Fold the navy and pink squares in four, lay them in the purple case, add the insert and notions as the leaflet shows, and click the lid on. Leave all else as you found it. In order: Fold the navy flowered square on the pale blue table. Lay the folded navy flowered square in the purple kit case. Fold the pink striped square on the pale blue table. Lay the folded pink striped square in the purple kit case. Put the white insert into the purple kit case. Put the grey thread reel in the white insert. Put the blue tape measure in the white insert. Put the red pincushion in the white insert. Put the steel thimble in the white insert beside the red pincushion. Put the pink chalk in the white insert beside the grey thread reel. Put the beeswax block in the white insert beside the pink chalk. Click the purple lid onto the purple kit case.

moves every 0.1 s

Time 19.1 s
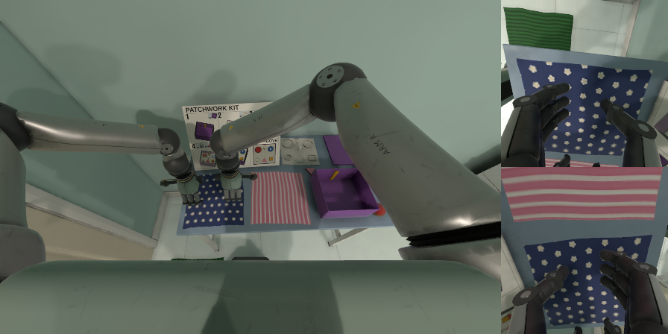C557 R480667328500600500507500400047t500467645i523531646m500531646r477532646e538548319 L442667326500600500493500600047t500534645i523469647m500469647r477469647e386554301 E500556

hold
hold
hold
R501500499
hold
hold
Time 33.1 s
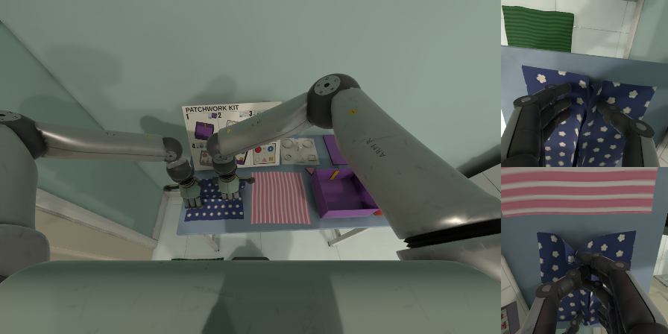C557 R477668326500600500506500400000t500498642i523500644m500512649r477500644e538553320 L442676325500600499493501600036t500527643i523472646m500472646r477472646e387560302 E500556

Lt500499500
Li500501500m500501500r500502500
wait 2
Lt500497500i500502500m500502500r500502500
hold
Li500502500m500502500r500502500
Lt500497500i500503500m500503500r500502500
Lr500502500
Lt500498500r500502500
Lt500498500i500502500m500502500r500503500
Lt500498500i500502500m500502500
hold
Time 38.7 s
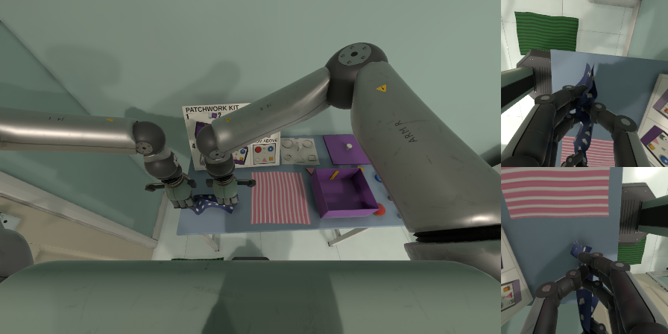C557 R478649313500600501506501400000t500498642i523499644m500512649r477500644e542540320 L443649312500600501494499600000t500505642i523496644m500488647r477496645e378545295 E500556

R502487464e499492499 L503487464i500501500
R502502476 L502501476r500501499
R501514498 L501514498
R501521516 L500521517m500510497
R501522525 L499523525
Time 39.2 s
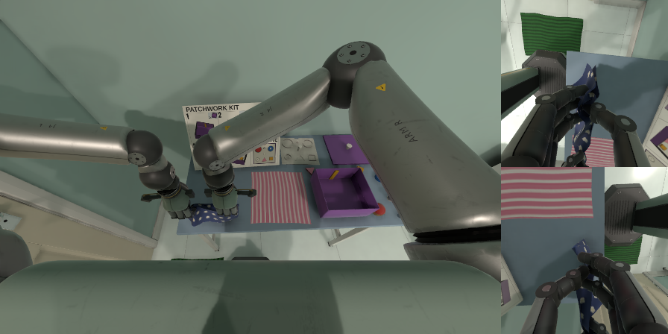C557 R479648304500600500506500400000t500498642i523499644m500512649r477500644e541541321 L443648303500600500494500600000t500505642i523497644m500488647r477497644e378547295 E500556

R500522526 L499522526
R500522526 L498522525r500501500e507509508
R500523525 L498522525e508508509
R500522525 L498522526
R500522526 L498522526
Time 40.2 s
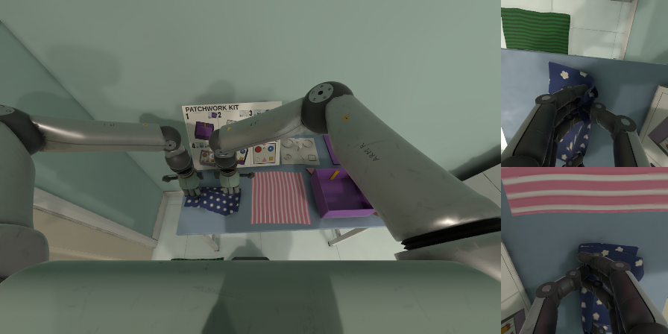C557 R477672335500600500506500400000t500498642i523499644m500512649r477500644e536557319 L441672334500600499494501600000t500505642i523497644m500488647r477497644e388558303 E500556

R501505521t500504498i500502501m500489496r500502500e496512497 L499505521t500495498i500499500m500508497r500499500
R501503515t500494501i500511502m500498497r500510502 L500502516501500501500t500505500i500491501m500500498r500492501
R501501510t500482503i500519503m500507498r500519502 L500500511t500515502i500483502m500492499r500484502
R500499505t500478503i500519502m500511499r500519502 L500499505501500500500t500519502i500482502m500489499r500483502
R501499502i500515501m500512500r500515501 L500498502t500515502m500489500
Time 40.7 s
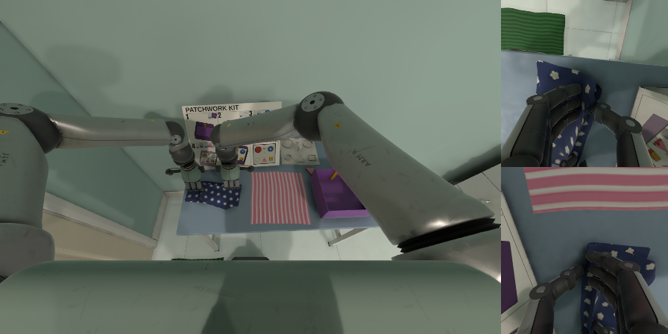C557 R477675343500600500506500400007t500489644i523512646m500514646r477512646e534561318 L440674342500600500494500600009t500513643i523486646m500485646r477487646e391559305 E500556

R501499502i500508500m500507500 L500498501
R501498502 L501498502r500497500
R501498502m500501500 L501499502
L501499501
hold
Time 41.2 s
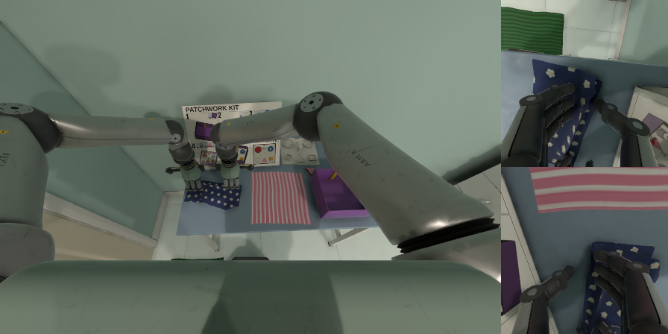C557 R477674344500600500506500400030t500476645i523523646m500523647r477523647e534560318 L440674343500600500494500600030t500524645i523477646m500477646r477477647e392559305 E500556

R501499499
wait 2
R500487498t500497500i500503500m500503500r500503500 L500487499t500504500i500496500m500497500r500496500
R499475498500498500500t500494500i500507500m500506500r500506500 L498475498t500508500i500493500m500493500r500493500
R497476496500489500500t500491500i500509500m500509500r500509500 L489471493t500508500i500492500m500492500r500492500e487480492
R493485492500479500500t500490499i500510500m500510500r500510500e495491499 L476474487e480482484
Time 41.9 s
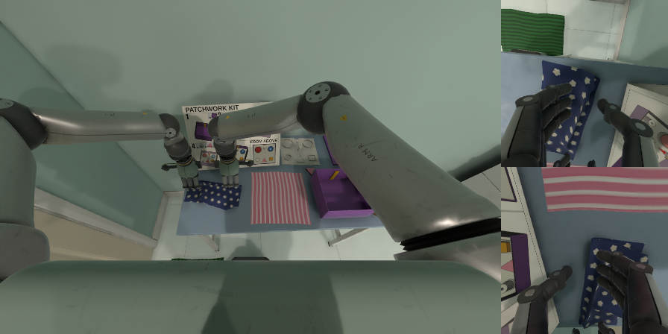C557 R476667344500600500513500401040t500471646i523528647m500528647r477528647e535555318 L437666342500600500494499600041t500530645i523471647m500471646r477471647e388554303 E500556

R489491491500472500500m500507500r500507500e491498498 L465476484
R488494491500468500500e491500497 L459479480i500499500
R488496490500467500500t500498500e490501497 L458480479
R489496490500467500500e489502498 L459480480
R489496490500467500500e488501497 L462481481
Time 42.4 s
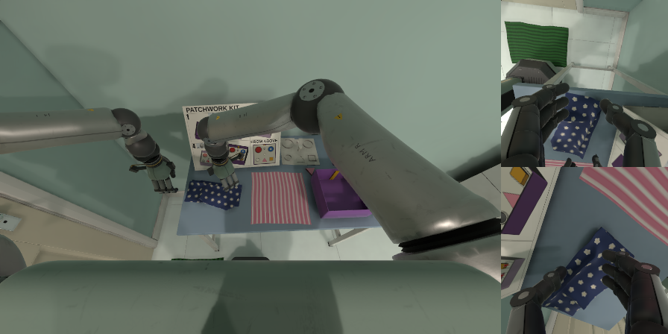C557 R470664339500600500565500424053t500464645i523535646m500535647r477535647e531554317 L416654333500600501494499600047t500533645i523469647m500468646r477468647e371547285 E500556

R489496490500467500500e490502496 L469485484
R488496490499467500500e489503495 L482490491
R488497490499467500500e488503495
R488497491500467500500e487501495
R489497490500469501500e490501496
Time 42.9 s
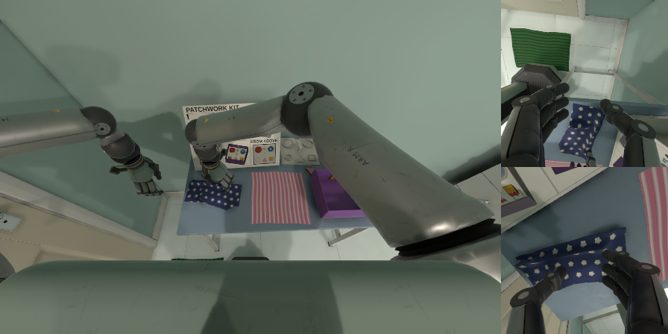C557 R463663334500600500597500476054t500463645i523535646m500535647r477535647e526554316 L407650329500600501494499600047t500533645i523469647m500468646r477468647e366546277 E500556

R491500491500473500500e490506496
R493504493500480500500 L501498498500500500500
R497505495500489500500
L501498500
R501499499
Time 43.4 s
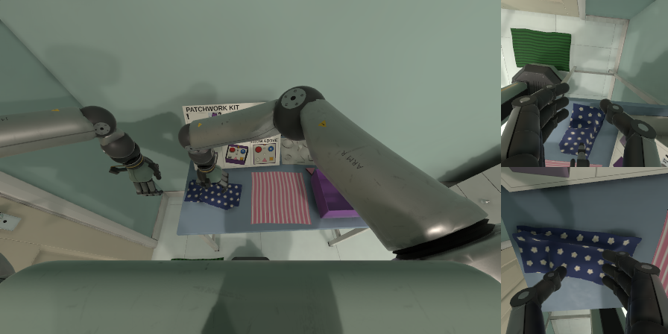C557 R460664332500600500600500507054t500463645i523535646m500535647r477535647e523555314 L407650329500600500494500600047t500533645i523469647m500468646r477468647e366546277 E500556

hold
hold
R501499499
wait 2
R501501499 L501501499
R501508499e499510499 L501508499e501509502
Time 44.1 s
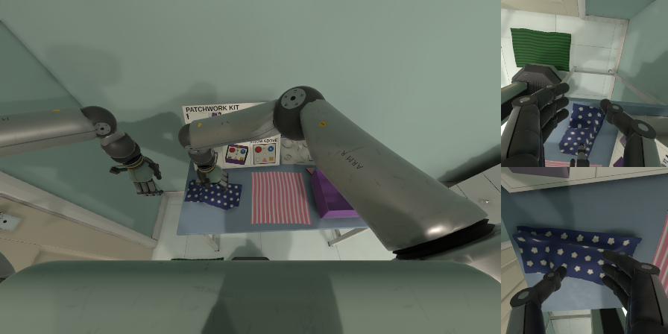C557 R459664332500600500600500506054t500463645i523535646m500535647r477535647e523556314 L407650329500600500494500600047t500533645i523469647m500468646r477468647e366546277 E500556

R501515499e499518499 L501515499e500517501
R501517499e499520500 L500517499e500520501
R501512499e499515499 L500512499e501514501
R501506498 L501506499e501507502
R501500499 L502500499e501502502
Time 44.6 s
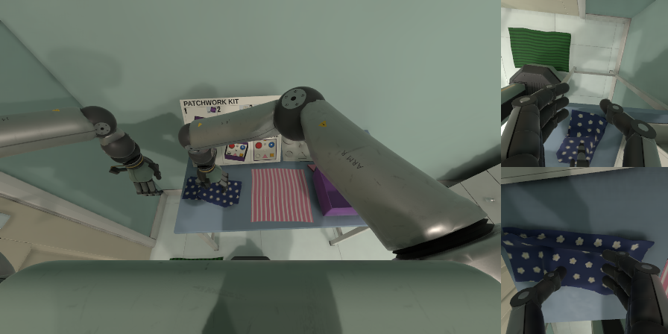C557 R459664332500600500600500506054t500463645i523535646m500535647r477535647e523556314 L407650329500600500494500600047t500533645i523469647m500468646r477468647e366546277 E500556

hold
hold
hold
R496500498500506499500
R491501497500511499500
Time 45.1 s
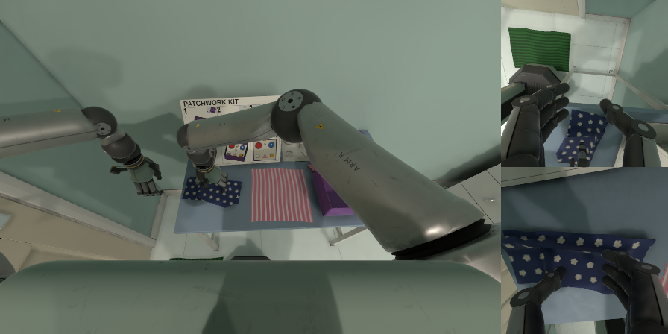C557 R459664332501600500600499503054t500463645i523535646m500535647r477535647e522557314 L407650329500600500494500600047t500533645i523469647m500468646r477468647e365546277 E500556

R488502497501512499500e484520492
R490504498501511498500e489537489
R496508498500506499500e493538491
R502511498499502499500e496529491
R503507499e497516494
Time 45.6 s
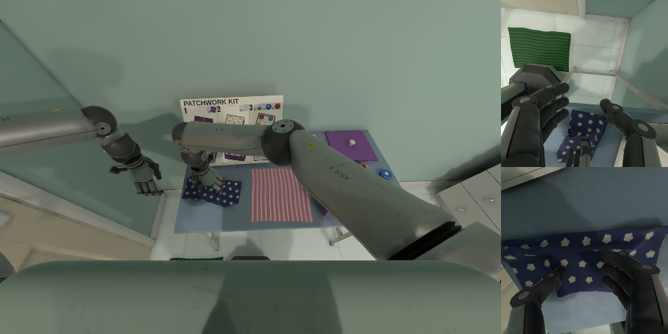C557 R455668331503600499599497488054t500463645i523535646m500535647r477535647e518571309 L407650329500600500494500600047t500533645i523469647m500468646r477468647e366546277 E500556

R502502498
hold
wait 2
R501500499
R501502499
R501503499
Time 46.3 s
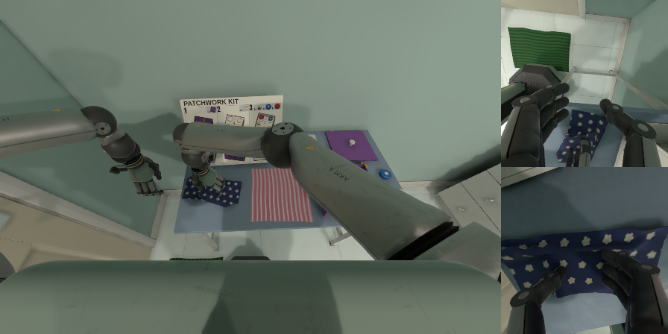C557 R455668331503600500599497488053t500464645i523535646m500535647r477535647e518572309 L407650329500600500494500600047t500533645i523469647m500468646r477468647e366546277 E500556

R502503499
hold
R502502499500500500500
Rt500499501
R502502498500500500500
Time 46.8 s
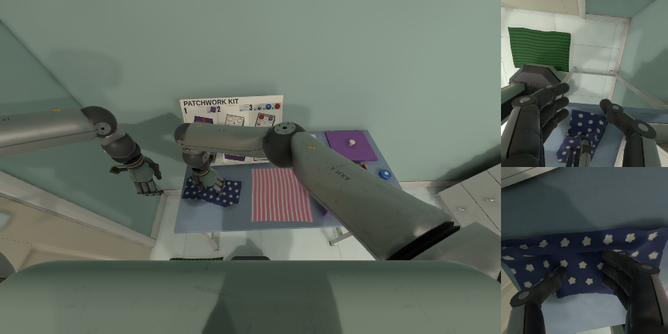C557 R454668332502600500599498488053t500464645i523535646m500535647r477535647e519572310 L407650329500600500494500600047t500533645i523469647m500468646r477468647e366546277 E500556

Rt500498501
R502503499500500500500t500500501i500498500m500499500r500499500
Rt500503500m500498500r500498500
R502502498t500506499i500497500m500496499r500496499
R502502498500500500500t500507499i500497500
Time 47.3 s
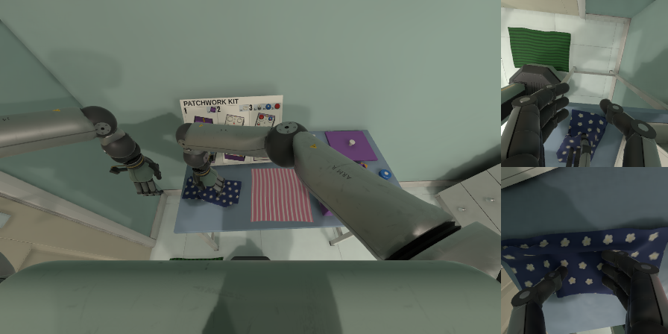C557 R454668332500600500599500488050t500466645i523534646m500533647r477533647e520573310 L407650329500600500494500600047t500533645i523469647m500468646r477468647e365546277 E500556

Rt500507499i500497500m500496500r500496500
R502502499i500497500m500497500r500497500
Rt500504500i500496500m500497500r500497500
Rm500497500r500497500
Rt500503500i500496500m500497500r500497500
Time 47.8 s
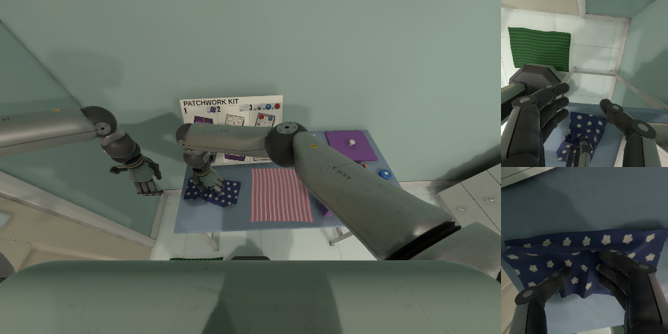C557 R455669331501600500599499488040t500472644i523531646m500530646r477530646e520573310 L407650329500600500494500600047t500533645i523469647m500468646r477468647e365546277 E500556

R502503499t500503500m500497500r500497500
R502502499t500503500i500497500m500497500r500497500
Rt500504500i500497500m500496500r500497500
Ri500497500r500497500
Rt500504499i500497500m500497500r500497500
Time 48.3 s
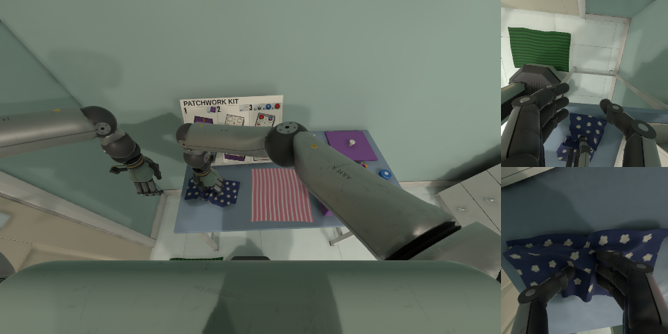C557 R455669331501600500599499489032t500476644i523526646m500525646r477526646e520573310 L407650329500600500494500600047t500533645i523469647m500468646r477468647e365546277 E500556

Rt500504499i500496500m500497500r500497500
Rm500497500r500497500
Rt500503500i500497500m500497500r500497500
R501503499
Rt500502500i500497500m500498500r500498500
Rt500502500m500498500r500498500
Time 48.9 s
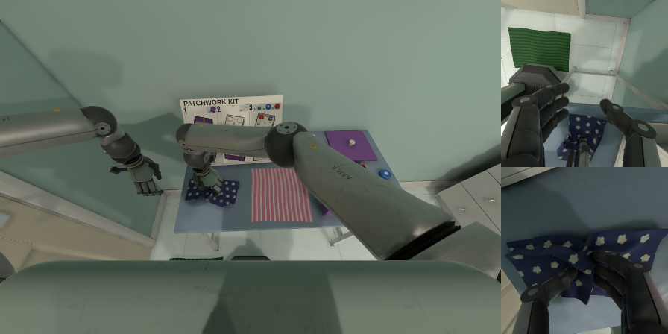C557 R455669332501600500599499488024t500480643i523523646m500522646r477522646e520573310 L407650329500600500494500600047t500533645i523469647m500468646r477468647e365546277 E500556

Rt500501500
Rt500499501i500500501
Rm500500501r500500501
Rt500498501
Rt500501500i500499500m500499500r500499500
R501502499t500505499i500497500m500497500r500497500
Rt500508498i500495499m500495499r500495499
R502502498500500500500t500509497i500494499m500494499r500494499
R502502498t500508497i500495499m500495499r500495499
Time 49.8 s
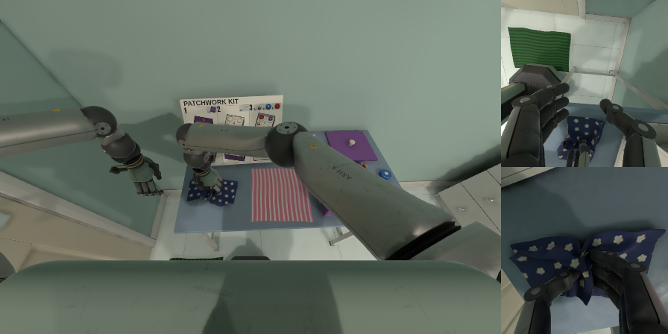C557 R455669331501600500599499489013t500486642i523517645m500517645r477517645e520573310 L407650329500600500494500600047t500533645i523469647m500468646r477468647e366546277 E500556

Rt500506498i500496499m500495499r500496499
R501502499500500500500t500505499i500496500r500497500
Rm500497500r500497500
R500502499500500499500t500503500i500497500m500497500
R500502499500500498500t500503500r500498500
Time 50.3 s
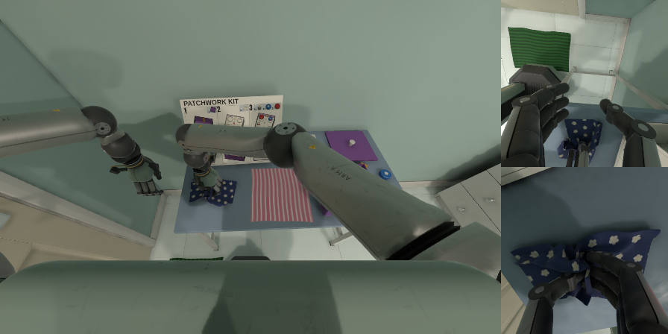C557 R455669331502600500599498488002t500492641i523512644m500512644r477512644e519573310 L407650329500600500494500600047t500533645i523469647m500468646r477468647e365546277 E500556

Ri500498500m500497500r500498500e493514492
R501502498t500503499i500498500r500497500e497520493
R503502498t500503499i500497500m500496500 L501499499
R502502498500500500500t500504499
Rr500498500
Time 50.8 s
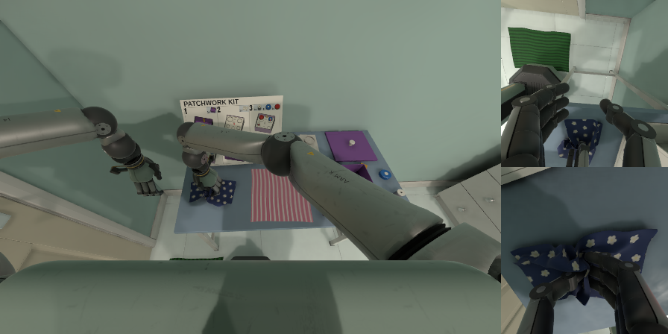C557 R455669331503600500599497488000t500493641i523509644m500511645r477509644e518578308 L407650329500600500494500600047t500533645i523469647m500468646r477468647e365546277 E500556

Ri500498500m500496500
Rt500505498r500498500
Ri500498500
hold
R501498499m500495499r500499500
R501494499t500506498
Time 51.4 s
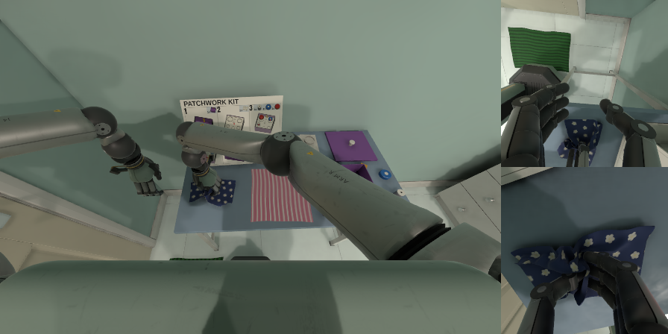C557 R455669331504600500599496488000t500494641i523508645m500511646r477507644e518577307 L407650329500600500494500600047t500533645i523469647m500468646r477468647e366546277 E500556

R502487499i500498500r500498500e501490504
R502477499m500494498e503481507
R501467499500500501500t500505498e505471510
R501460499500500502500t500506498m500493498e506463512
R503455499i500499500r500499500e509457510
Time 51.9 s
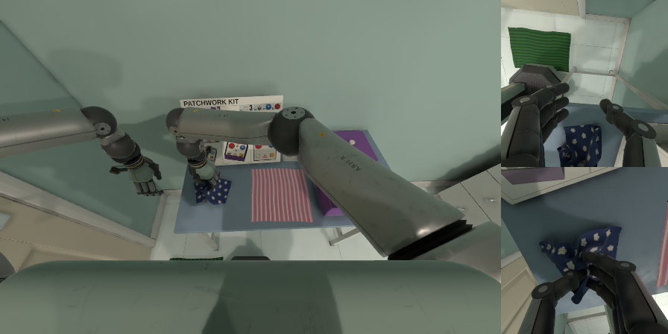C557 R455653331502600500599498488000t500495642i523506645m500512647r477505645e521565312 L407650329500600500494500600047t500533645i523469647m500468646r477468647e366546277 E500556

R508454499500501502500e513454511
R517458499i500498499m500492497r500498499e521456512
R532466499500499501500m500491497e532456511
R545476498t500506497e542458510
R554488497499499500500i500499500r500499500e548467508
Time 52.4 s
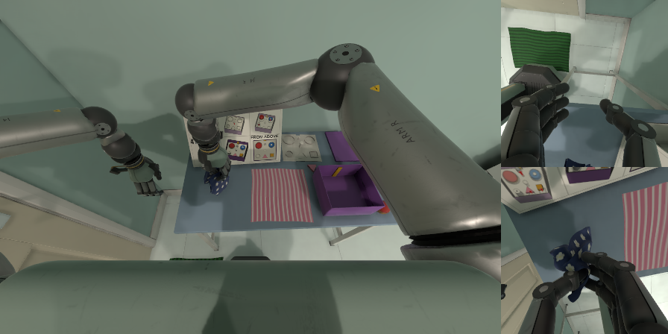C557 R471636331500600501599500489000t500495642i523505644m500512647r477504644e537541319 L407650329500600500494500600047t500533645i523469647m500468646r477468647e366546277 E500556

R556495497499499500500e547472504
R557498497499499500500e548480502
R557499497499498500500e550487500
R556499497
R557499497500499500500
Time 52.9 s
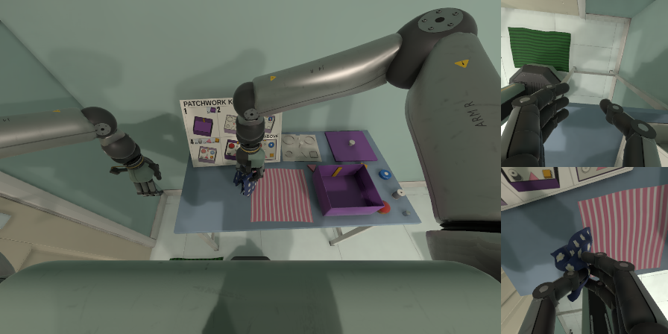C557 R501635330500600500600500492000t500495642i523504644m500512647r477504644e564531320 L407650329500600500494500600047t500533645i523469647m500468646r477468647e365546277 E500556

R557498497500499500500
R557499497
R557499497500498500500
R557499498
R557499497499499499500
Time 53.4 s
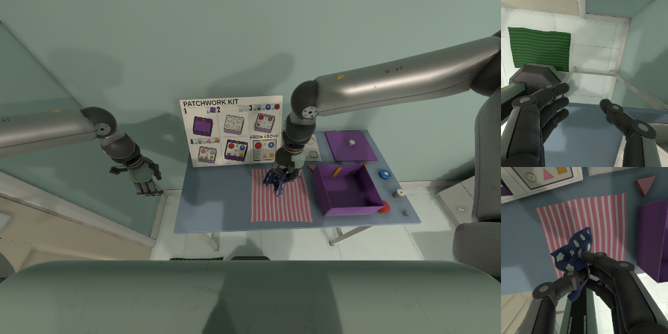C557 R531635330499600500600501494000t500495642i523504644m500512647r477504644e593530312 L407650329500600500494500600047t500533645i523469647m500468646r477468647e365546277 E500556

R556499497499499499500
R556499497500498500500
R555499497
R553499497500499500500
R543498498
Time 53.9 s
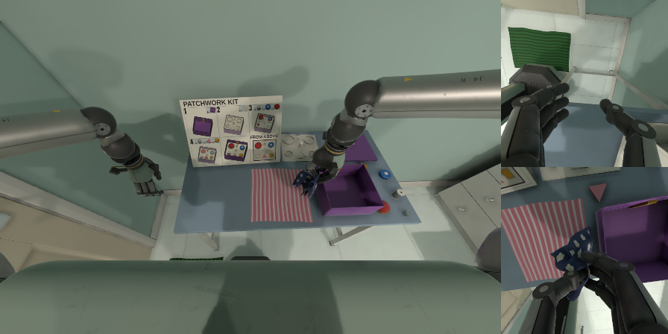C557 R560634330499600500600501496000t500495642i523504644m500512647r477504644e617531297 L406650329500600500494500600047t500533645i523469647m500468646r477468647e365546277 E500556

R522499498
hold
hold
R499499500
hold
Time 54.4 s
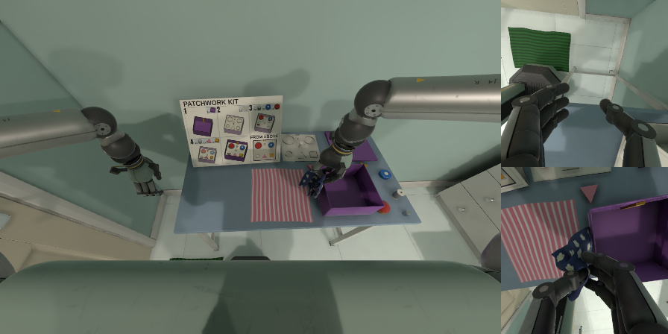C557 R564634330500600500600500496000t500495642i523504644m500512647r477504644e621532293 L407651329500600500494500600047t500533645i523469647m500468646r477468647e365546277 E500556

hold
hold
hold
hold
hold
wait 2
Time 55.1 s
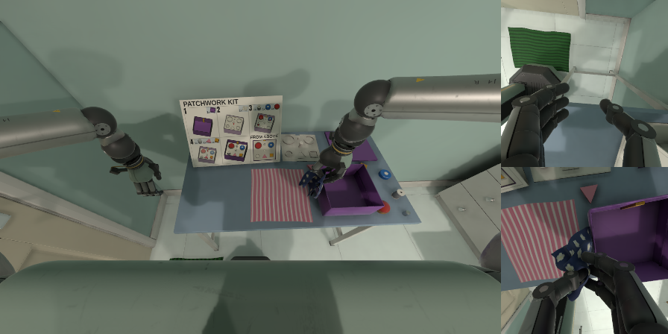C557 R563634330500600500600500496000t500495642i523504644m500512647r477504644e620532293 L407650329500600500494500600047t500533645i523469647m500468646r477468647e365546277 E500556

R513502499500495500500
R526506499500491500500
R531510499500494503500
R530513499500497506500
R528515500500499507500
